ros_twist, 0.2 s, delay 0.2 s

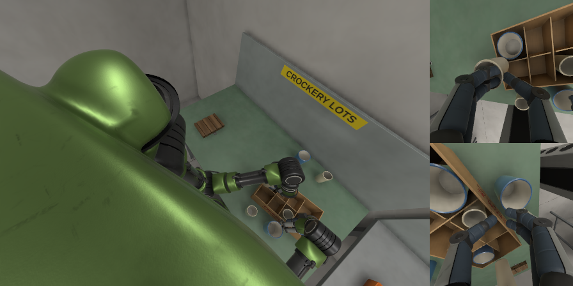R 315 -196 140, -17 25 -95, -89 38 26, 14, tips 0 -16 145, 12 15 146, -12 15 147. L 398 -44 207, 23 21 -95, -30 -91 -27, 1, tips 0 10 144, 12 -9 146, -12 -8 146. Base. Camera 77 46 921, 33 34 -88, 72 -70 0

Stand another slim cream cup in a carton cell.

right_twist: {linear: {x: -0.003, y: -0.007, z: 0.000}, angular: {x: 0.00, y: 0.00, z: 0.00}}
right_gripper: {position: 0.013}
right_thumb: {thumb_x: 0.000, thumb_y: 0.000, thumb_z: 0.000}
right_index: {index_x: 0.000, index_y: 0.000, index_z: 0.000}
right_middle: {middle_x: 0.000, middle_y: 0.000, middle_z: 0.000}
left_twist: {linear: {x: -0.005, y: -0.008, z: 0.001}, angular: {x: 0.00, y: 0.00, z: 0.00}}
left_gripper: {position: 0.000}
left_thumb: {thumb_x: 0.000, thumb_y: 0.000, thumb_z: 0.000}
left_index: {index_x: 0.000, index_y: 0.000, index_z: 0.000}
left_middle: {middle_x: 0.000, middle_y: 0.000, middle_z: 0.000}
cmd_vel: {linear: {x: 0.026, y: 0.045}, angular: {z: -0.17}}
